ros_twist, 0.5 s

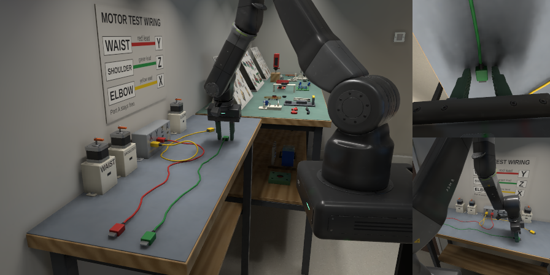R 379 -399 17, -5 -25 -97, 99 -17 0, 35. Camera 332 744 362, 10 -95 -29, -99 -10 -1

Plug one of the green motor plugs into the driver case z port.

twist: {linear: {x: 0.000, y: 0.000, z: -0.002}, angular: {x: 0.00, y: 0.00, z: 0.00}}
gripper: {position: 0.000}
